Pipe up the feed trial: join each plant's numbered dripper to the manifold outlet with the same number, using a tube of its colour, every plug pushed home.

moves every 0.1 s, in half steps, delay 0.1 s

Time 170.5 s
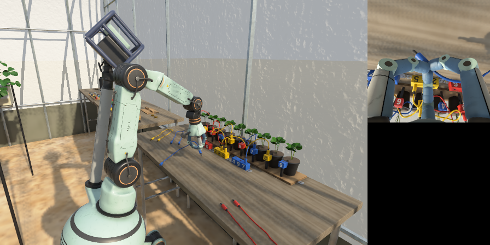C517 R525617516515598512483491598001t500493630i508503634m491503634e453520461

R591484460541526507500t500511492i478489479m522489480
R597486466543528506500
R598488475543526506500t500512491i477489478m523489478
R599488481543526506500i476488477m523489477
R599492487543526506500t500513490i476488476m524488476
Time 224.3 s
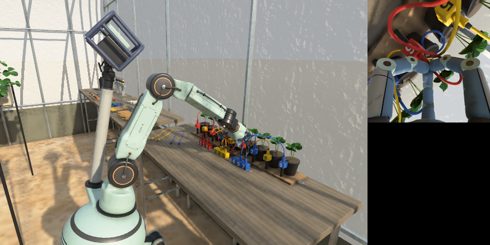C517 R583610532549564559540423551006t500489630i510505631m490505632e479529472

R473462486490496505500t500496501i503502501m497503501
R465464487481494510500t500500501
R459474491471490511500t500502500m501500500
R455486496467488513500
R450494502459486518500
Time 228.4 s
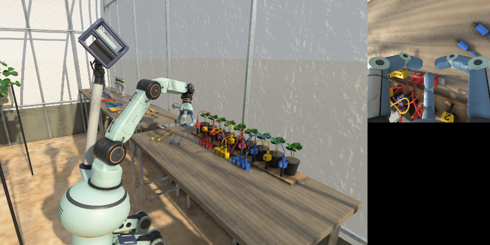C517 R505607579495582443509557582022t500481633i517509633m484510633e455544547

B501517500
B501513500
B500509500
hold
hold
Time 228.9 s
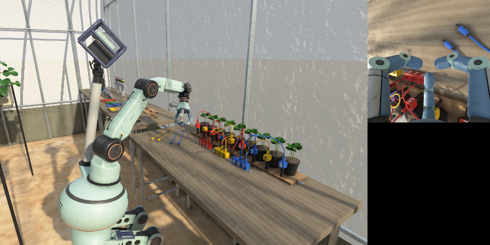C517 R500607587495582443509557582022t500481633i517509633m484510633e451544555

hold
hold
hold
R496526504
R491556509
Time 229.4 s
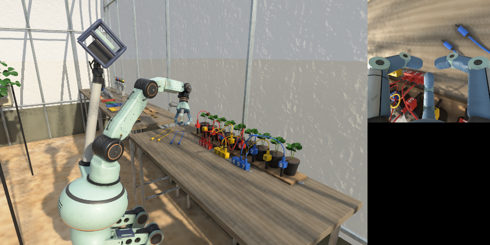C517 R500607587495582443509557582022t500481633i517509633m484510633e451544555

R487582513
R483594514500502500500
R485586513
R489566511500500502500
R494538505
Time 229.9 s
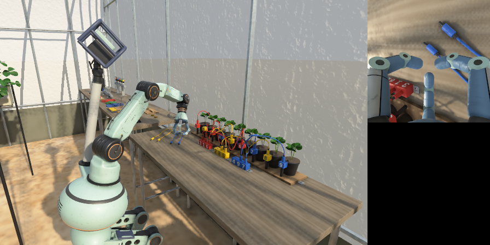C517 R497627590494582443510558581022t500481633i517509633m484510633e453549559

hold
hold
hold
hold
R498502498
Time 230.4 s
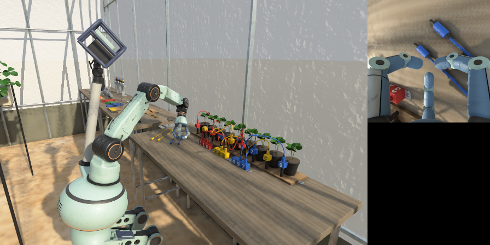C517 R496632591493582443509557581022t500481633i517509633m484510633e453550561

R497504494500502500500
R499504492
R499506492
R497506492
R497506492
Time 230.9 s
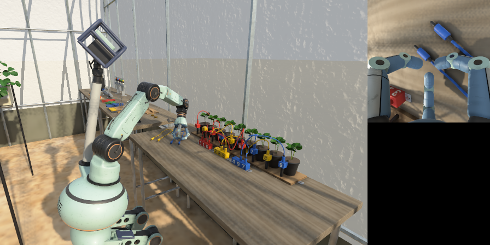C517 R496633589493582443510557581022t500481633i517509633m484510633e453550560

R499504492500502500500
R499504492
R499506492
R499506492
R499504492
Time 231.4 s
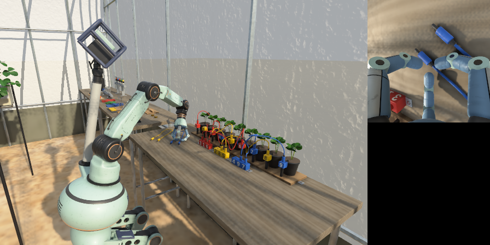C517 R495635587492582443510557581022t500481633i517509633m484510633e453549559

R497504492
R498506496
R500508500
R502510500500502500500
R500510500
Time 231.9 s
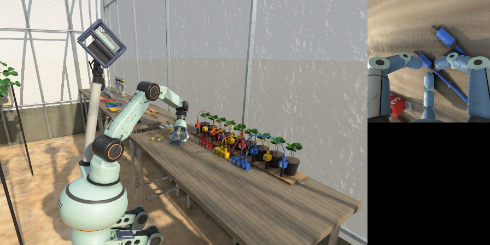C517 R495637586492582443511557581022t500481633i517509633m484510633e453548559

R500500500500500500500
Rm499501501
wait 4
R500502500t500503500i498499500m502499500
Rt500505500i496498500m504497500
R500504500t500505500
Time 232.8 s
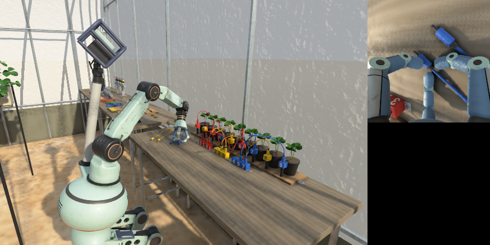C517 R495637586492582443511557581020t500482633i516509633m484509632e454549559

Rt500505500i496498500m504498500
Rt500504500i496498500m505498500
R500504500t500499500i496498500
R500504500i496498500m504498500
R500502500i496498500m501500500
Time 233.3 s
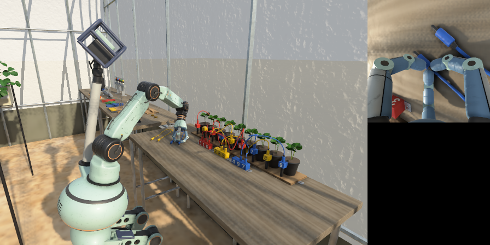C517 R495637586492582443511557581009t500486633i510506633m490505633e454549559

R500494500i496498500m500501500
R500484498t500501500i498499499m502499499
R500476500t500504498i496498496m506497496
R500472500t500506497i494497495m508496495
R500472500i493496495m509496495
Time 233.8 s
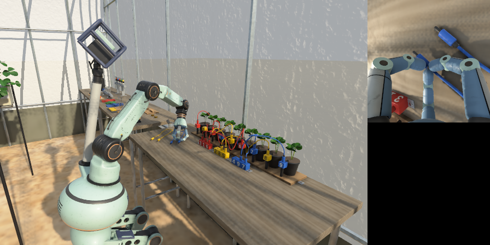C517 R495633586492582443511557581006t500486632i508504633m490504633e453548558

R500476500i494497496m507497496
R500486500i493497495
R500494500m507497495
hold
Rt500501500
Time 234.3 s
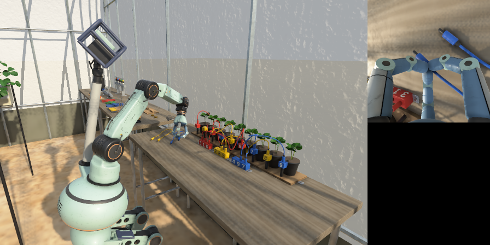C517 R495629586492582443511557581003t500490630i509502633m491503633e452546557

R500498498502500498500t500502500i491497494m509497494
R507488483506500497500t500505497i487495490m514494490
R515478465514502497500t500506497i486494489m514494489
R529476439524504496500i485494489m515494489
R537476417532504493500t500506497i484494488m516494488
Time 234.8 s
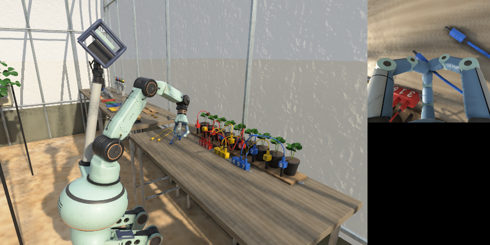C517 R498626581494586450513551585002t500492629i509502633m491502633e451542552

R542478408536506493500t500507496i483494487m516493487
R546480406538506493500i482493486m517493486
R548480408537506491500t500508495i482493485m518492485
R548480410537506491500i481492484m519492484
R550482409535506491500t500509494i480492484m519491484
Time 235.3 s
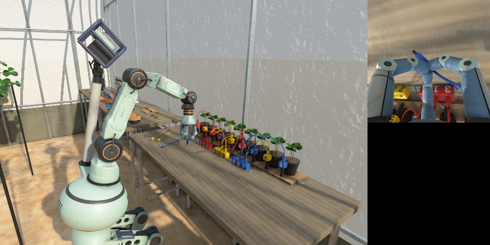C517 R510621556499598482520518596001t500492630i509502633m491502633e442528530

R553482411535504491500i480491483m520491483
R553482411535504491500t500510493i479491482m521491482
R555484413535506491500
R559484415538506493500
R565484420538506493500
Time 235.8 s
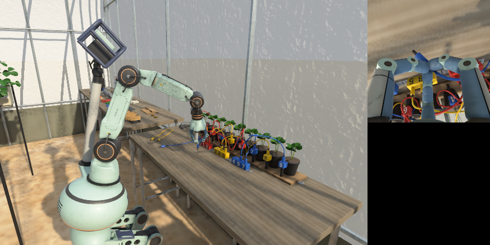C517 R524616533507598517526482595001t500492630i509502634m491502634e438525520

R576486431537506491500
R582488445537506489500t500511492i478490480m522490480
R591488456539506491500t500513490i476489477m524489477
R597490466539506491500t500514490i475489476m525488476
R598494475537506491500t500514489i474489474m525488474
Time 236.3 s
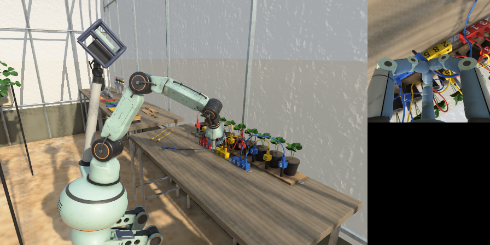C517 R547612517516585550527448581001t500492630i509502634m492502634e455532511

R595500484535506491500t500515489i474488474m526488474
R586514493531504491500t500515488i473488472m527487472
R572528498528504494500
R545532504518504496500
R519530508
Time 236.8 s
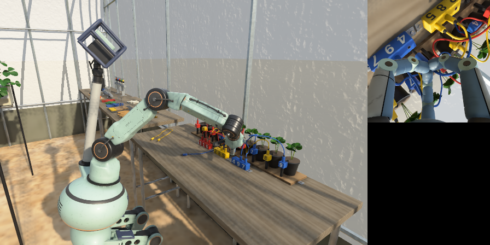C517 R569614514523567571526425561000t500493630i509502634m492502634e475549499

R503518508t500514489i474488474m526487474
Rt500511492i477490480m522490480
Ri478490480
hold
hold
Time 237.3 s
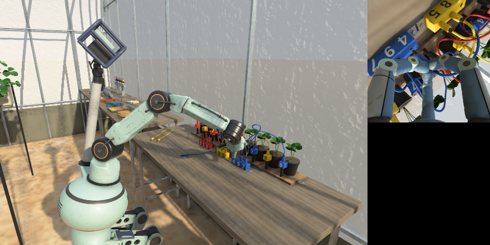C517 R571617515524565572526424560001t500493631i509502634m492502634e477551498

hold
hold
R500506500502500502500
R502512498502500504500
R504512500
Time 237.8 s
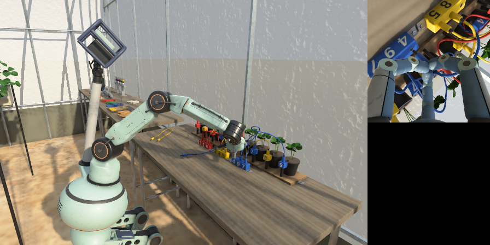C517 R570618515524565572526424560001t500493631i509502634m492502634e478551498

R504508504
R505506506
R506504503
R506504503
R504506504
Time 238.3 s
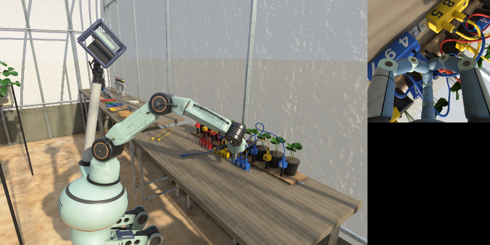C517 R572620516523565572527424560001t500493631i509502634m492502634e479553498

R502506502
R500506500
R498508498t500512491i477490478m523489478
R498510498t500513490i475488476m525488476
Rt500515488i473487472m526487472
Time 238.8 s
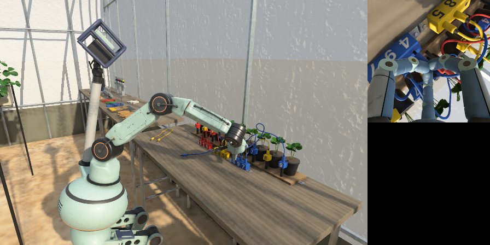C517 R572621516523565572527424560000t500493631i509502634m492503634e480554498

Rt500515487i472486471m527486471
hold
Rt500515487
hold
R500514500
R500520500
R500524500
R500522500
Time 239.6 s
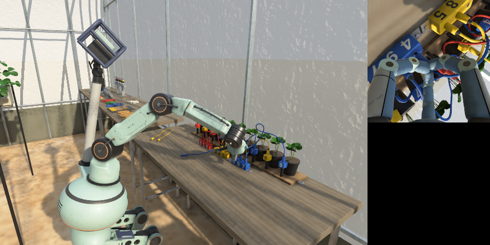C517 R572622516524565572526424559000t500494630i509503635m492504634e480554498

R500528500
R500532500
R500536500
R502536502i472485470m528484471
R502534502t500514488
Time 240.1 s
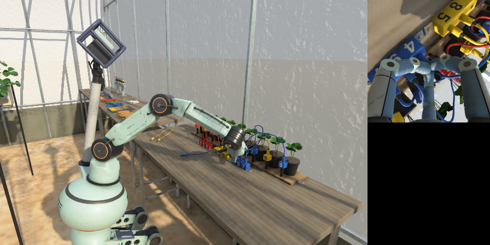C517 R572624516524565572526424559000t500496630i509504635m492505634e480555498

R502532502
R502522504
R502512504i471483470
R502502504
R502494504
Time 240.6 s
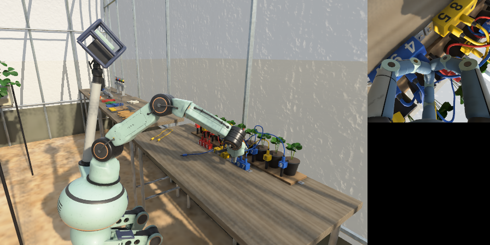C517 R572624516524565572526424560000t500496630i509504635m492505634e480555498

R502494504t500514487m528484470
R500496502
hold
hold
R500504500t500514488i473487472m525487473
R500508500t500504495i486494485m513494486
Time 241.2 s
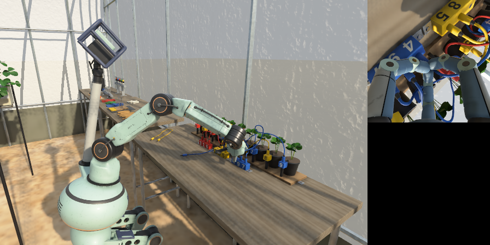C517 R572623516523565572527424560000t500494631i509502635m492503635e480554498

R500504500t500491501i502504495m497503495
R500498500t500487503i508507498m491506498
R497482492t500486503i509508499m490507499
R490464483498498502500t500489502i509507500m490507501
R475448484494486505500t500497500i503503500m493505500
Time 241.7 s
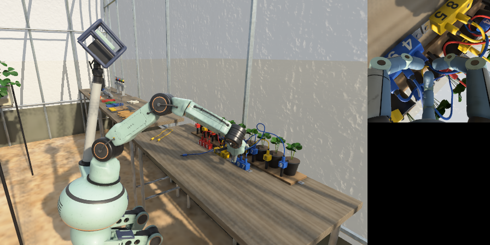C517 R571621515523565572527425560020t500481633i515509632m485509632e480554498

R455440494489474507500i500501500m499501500
R437456515481460510500t500502500i499499501m501499501
R427480538475450512500
R422498551473444516500m502499500
R418508553471442517500m501499500
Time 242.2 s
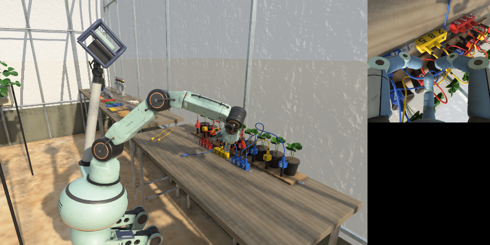C517 R555611518495577563510437577024t500480633i517510633m482510633e476550501

R420516553471444515500
R420520553471444517500
R420524553471442517500
R422530553473442516500
R422536553473442516500
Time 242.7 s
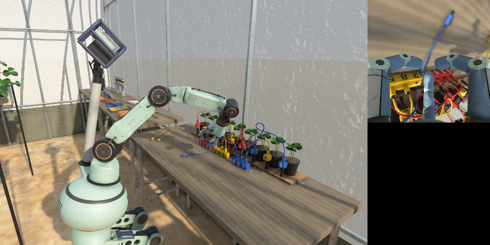C517 R533616532458586528473459587023t500480633i517509633m483510633e474547514

R426542549473446514500
R429552538477454512500
R438556527483464510500
R457546512490480505500
R474530502496492502500
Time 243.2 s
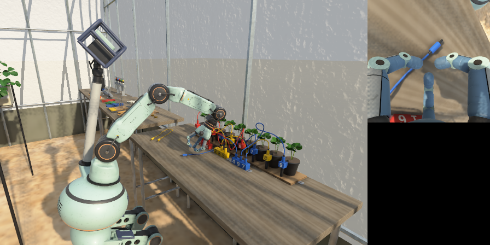C517 R514629541444582489442471576023t500480633i517509633m483510633e471547529

R488514499
hold
hold
hold
R498502498
R496504498
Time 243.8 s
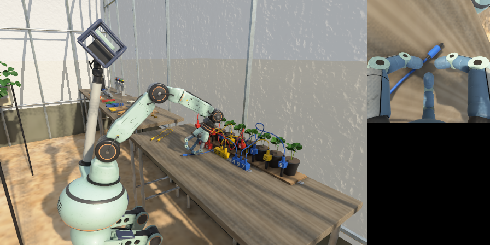C517 R512632541444582488441471576023t500480633i517509633m483510633e470546530

R494506499
R494506497
R494506497500498500500
R492506497
R492506499
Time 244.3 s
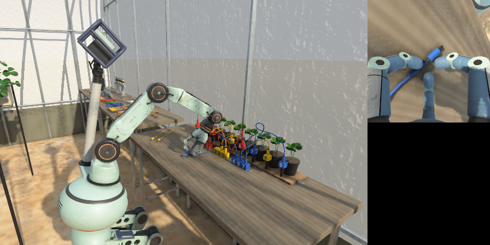C517 R510634540444582487441471575023t500480633i517509633m483510633e469545530

R492504499
R494504497500498498500
R494506497
R492506497500498500500
R492504499
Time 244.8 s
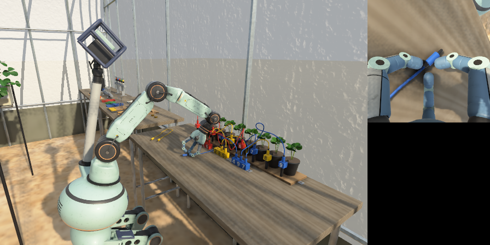C517 R508635539445582487440472574023t500480633i517509633m483510633e468544530

R494506499
R498510498
R500512500
R500512500
R500500500
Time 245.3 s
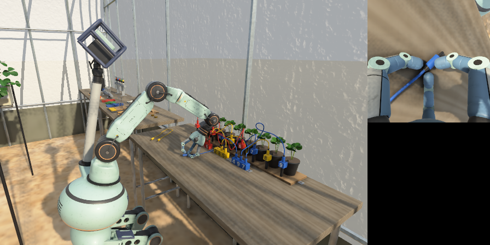C517 R507637539445582486439472574022t500481632i517509633m483510633e468544530

hold
hold
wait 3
R500502502t500505500i495497500m504498500
hold
R500504500500498502500m504498500
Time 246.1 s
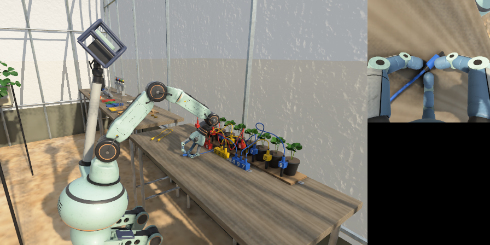C517 R507637539445582486439472574021t500482633i516509633m484509633e468544530

Rt500504500i495497500m504497500
R500504500500500500500t500504500i495497500m504497500
Rt500504500i499500500m504497500
Rt500505500m505498500
R500502500t500505500m500500499
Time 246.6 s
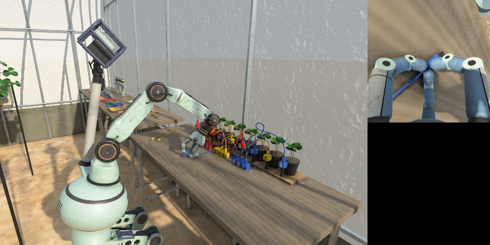C517 R507637539444582486439471574008t500489633i512506633m489506633e468545530

R500494500t500501499i497499499m502499499
R498484500t500503497i493496497m505496496
R500476500t500504497i493496496m507495496
R500474500t500505497i494496496m507495495
R500474500
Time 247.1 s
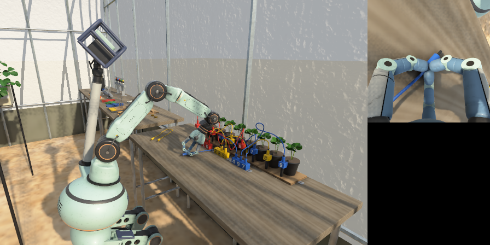C517 R507634539444582486439471574004t500490633i509505632m490506633e467543530

R500474500m507495495
R500484500i497499499
hold
hold
R504480504501500494500t500507495i496497497m509494493
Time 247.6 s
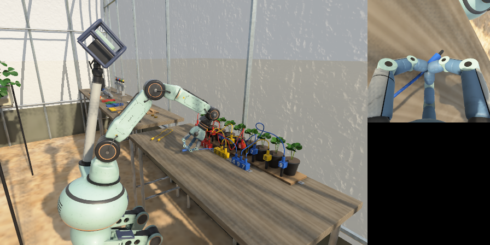C517 R507629539444582486439471574002t500491633i506503630m491506633e465542529

R508456505503502486500t500509493i492496494m512492490
R517434511504504474500t500510493i492495494m513491490
R525418514505506461500i491495494m513491489
R528408518506506453500t500511492i491494493m514490488
R530406520508508451500i490494492m515490487
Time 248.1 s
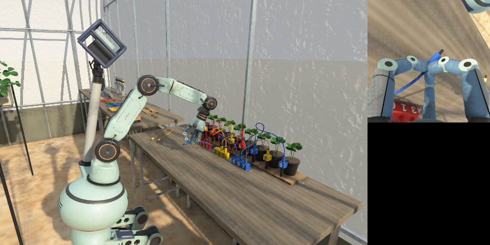C517 R511616541461591489437482575001t500491633i505503630m492507634e455534527

R536414521508508451500
R542420524507508447500t500512491i489493491m516489486
R553432532509508445500t500513490i488493490m516488485
R564450539509508445500i488493489m517488484
R574470544507508445500t500514489i487492488m518488483
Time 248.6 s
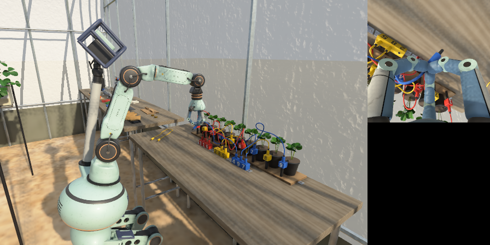C517 R523594548508600497439507579000t500491633i505503630m492506634e437524523

R578490547507506447500t500515489
R583500549508506449500t500515488i486492487m519487481
R582506547508508451500i485491487
R578512545508508451500t500516487i485491486m520486480
R572516544506506455500i484490485m521486479
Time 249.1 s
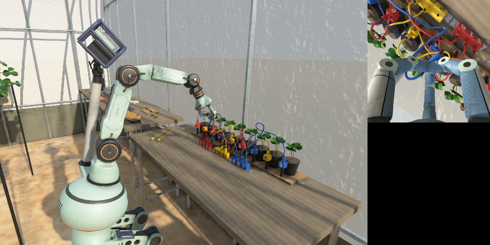C517 R546589560553585501454528584000t500492633i505503630m492507634e435524524

R559526537505504461500t500517486i484490484m521485478
R549540530505502469500i483490484m522485478
R530552520504500480500t500518485i483489483m522485477
R515558511501500490500i482489482m523484476
R506548503i483489483m522485477
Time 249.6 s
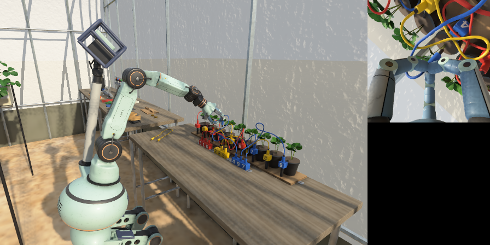C517 R562596569577564502468536587000t500492633i505503630m492507634e442528528

R504534502500502498500t500515488i486491487m519486481
R500520498
hold
R500500500
hold
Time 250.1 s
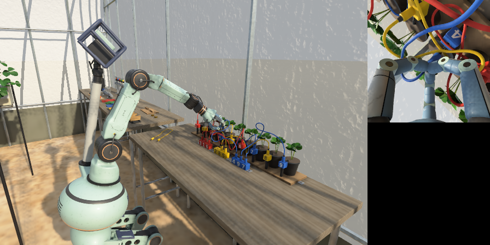C517 R563604570578562501469537588000t500492633i505503630m492507634e445529530

hold
R502502496502500502500
R503504494505500506500
R503506494505500506500
R503506492503500506500
R501508494
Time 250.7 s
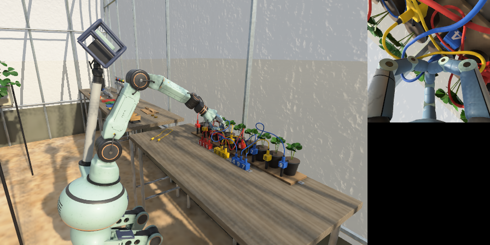C517 R563605569576564503468534589000t500492633i505503630m492507634e445530530

R500508496
R495506494
R489500493
R487498493
R487500493
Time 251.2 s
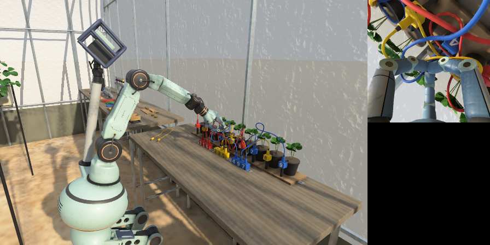C517 R562606567575566503468533589000t500492633i505503630m492507634e445529529

R487502493
R487500491
R487500491
R489500491
R487500493
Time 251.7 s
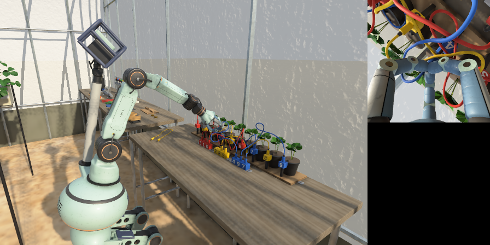C517 R559606565575566503467533589000t500492633i505503630m492507634e442527528

R487500493
hold
hold
R500502500
hold
